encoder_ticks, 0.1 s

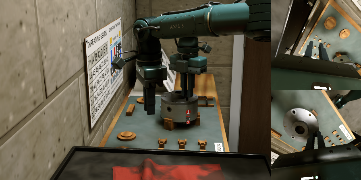R joints 92 6 -92 86 92 -89 -160, 434 47 140, 0 -1 -100, -87 50 -1, 11. L joints 111 44 -117 84 106 -81 56, 527 280 168, 0 0 -100, 36 -93 0, 21. Torso joints 428. Base. Camera 406 1196 505, 16 -94 -30, -99 -16 -3
3096,2119,1004,3027,3094,1034,226,11,3316,2549,716,3000,3260,1131,2680,21,428,0,0,2048

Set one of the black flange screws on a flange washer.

3093,2119,1003,3026,3092,1036,225,0,3316,2549,716,3001,3260,1131,2680,21,428,0,0,2048
